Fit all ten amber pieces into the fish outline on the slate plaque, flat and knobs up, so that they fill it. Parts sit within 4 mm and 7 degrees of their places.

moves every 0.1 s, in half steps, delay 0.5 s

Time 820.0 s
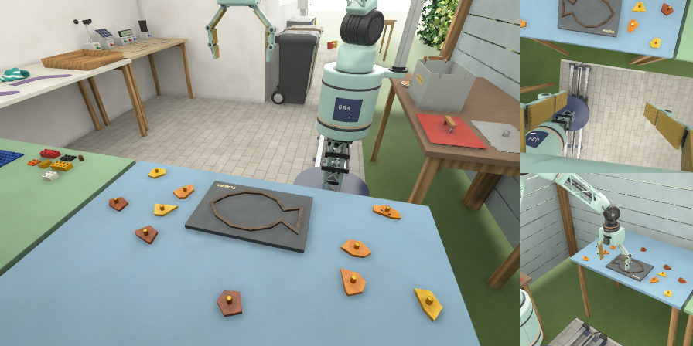C536 R487549491500600500404500526176e560389543

hold
B504500500
B513500500
B526500500
B538500500
B548500500
B554500500
B557500500
B557500501
B555500501
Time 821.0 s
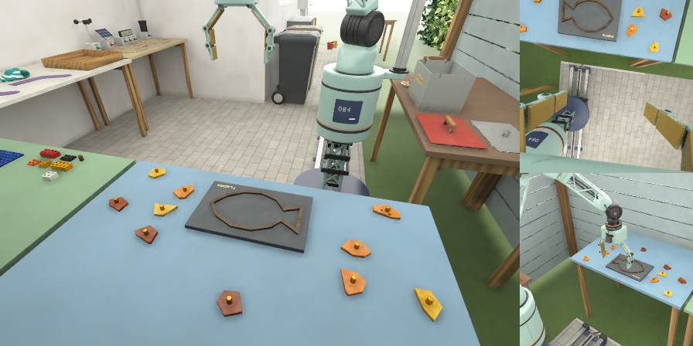C536 R484549481500600499404500526176e558389534

B548500500
B539500500
B528500500
B515500500
hold
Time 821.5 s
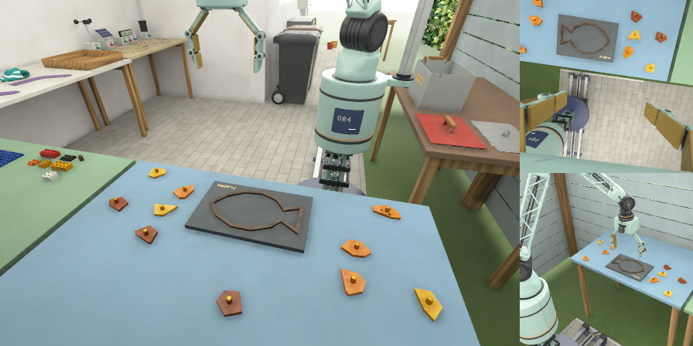C536 R475549448500600500404500526176e550389504

hold
hold
hold
hold
R507502497500500500460
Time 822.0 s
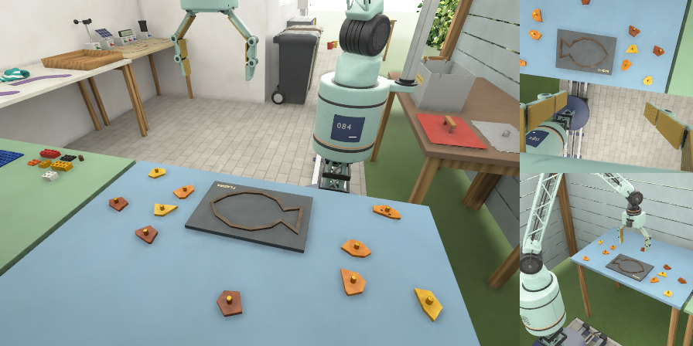C536 R473549439500600501404500526176e546389491

R516506494500500500460
R537516484500500500460
R558526474500500500460
R581538466500500500460
R596546461500500500460
R600552459498500499460
